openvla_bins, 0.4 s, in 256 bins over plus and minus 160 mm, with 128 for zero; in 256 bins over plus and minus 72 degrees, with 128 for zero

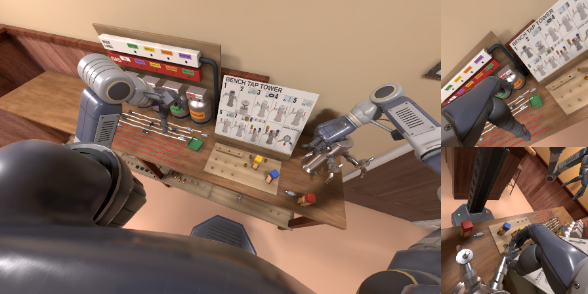R 392 6 586, 0 54 84, -96 23 -14, 23, tips 15 27 124, 24 65 125, 6 64 125, -10 43 56, -22 42 51. L -161 -103 509, 0 54 84, -33 80 -50, 96, tips 15 12 123, 21 -106 124, 4 -106 125, -13 -107 122, -28 -104 102. Base. Camera 1506, 0 -53 -85

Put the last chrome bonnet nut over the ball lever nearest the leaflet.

128 128 128 128 128 128 87 126 112 131 129 139 130 128 137 130 128 128 128 128 128 128 128 128 128 128 128 128 255 128 128 128 128 128 128 128 128 128 128 128 128 128 128 128 128 128 128
